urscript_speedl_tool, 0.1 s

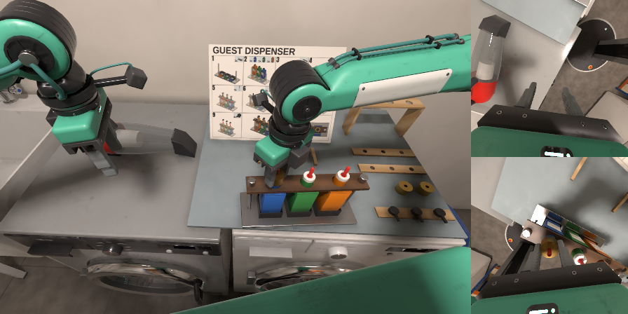R 90 394 283, -1 100 -1, 78 1 63, 33. L -233 317 271, 0 100 0, 22 0 -97, 54. Base. Camera 568, 0 76 65, 100 0 0

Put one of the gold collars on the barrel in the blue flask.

speedl(in_tool([-0.004, 0.006, 0.019, 0.00, 0.00, 0.00]), a=5) # right
rq_move(199) # right
speedl(in_tool([0.000, 0.000, 0.000, 0.00, 0.00, 0.00]), a=5) # left
rq_move(130) # left
set_base([0.000, 0.000, 0.00])
